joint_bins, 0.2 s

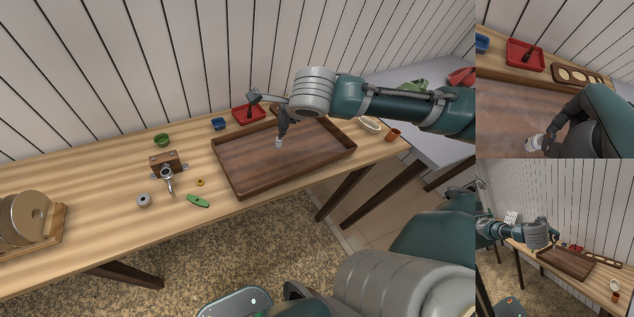R joints 112 79 -112 131 56 -81 82, 459 -296 184, 1 0 -100, 89 -45 1, 0, tips 15 35 124, 16 55 125, 7 45 64, -10 42 58, -22 41 52. Torso joints 687. Base. Head -21 52. Camera 122 -32 581, 57 -22 -79, -36 -93 0

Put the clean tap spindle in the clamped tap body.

129 100 126 131 132 127 146 0 128 128 128 128 128 128 128 128 128 128 128 128 128 128 128 127 128 128 128 128 128
